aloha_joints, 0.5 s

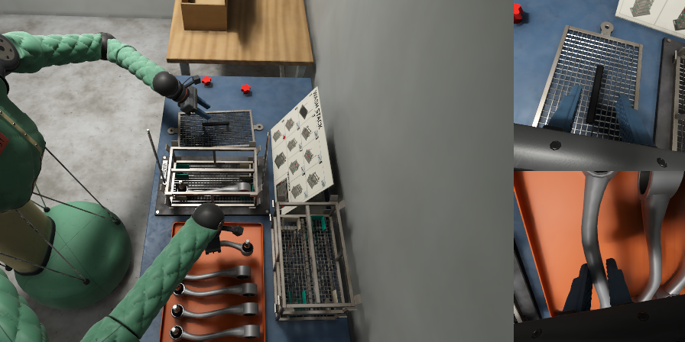R joints 80 53 -91 109 -100 83 49, 733 -267 84, 0 0 -100, 11 -99 0, 19. L joints 30 51 -38 128 -152 83 53, 722 277 120, 67 1 -75, 2 -100 0, 45. Torso joints 602. Base. Camera 784 -695 1221, 9 53 -85, 100 -8 5
[0.529, 0.897, -0.662, 2.226, -2.650, 1.449, 0.927, 0.41, 1.391, 0.933, -1.596, 1.896, -1.738, 1.441, 0.862, 0.17, 0.602, 0.000, 0.000, 0.000]

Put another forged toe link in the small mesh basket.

[0.531, 0.897, -0.661, 2.227, -2.647, 1.452, 0.926, 0.41, 1.488, 0.803, -1.560, 1.912, -1.654, 1.543, 0.994, 0.00, 0.600, 0.000, 0.000, 0.000]
